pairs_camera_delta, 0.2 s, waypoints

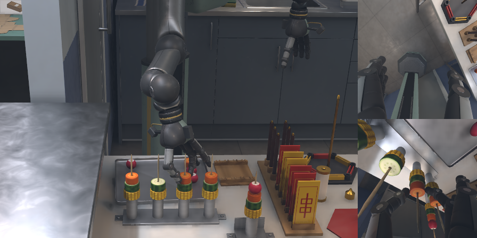R 14 145 1442, 22 95 21, 62 -30 72, 31, tips 0 -25 145, 23 85 142, 0 24 147, -23 84 143. L 402 -212 1918, -2 91 41, -57 32 -75, 126, tips 0 76 145, 23 -74 147, 0 -74 147, -23 -74 147. Base. Camera 855, 2 -91 -41

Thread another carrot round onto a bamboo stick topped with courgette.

R: position x=-2 y=-11 z=-4 rotation rx=+0.3 ry=+0.1 rz=+0.1 grip=+4 thumb thumb_x=+0 thumb_y=-3 thumb_z=+0 index index_x=+0 index_y=+0 index_z=+0 middle middle_x=+0 middle_y=+3 middle_z=+0 ring ring_x=+0 ring_y=+0 ring_z=+0 | L: position x=+0 y=+0 z=+0 rotation rx=-0.1 ry=+0.0 rz=+0.0 | base forward=+0 left=+0 turn_left=+0.1
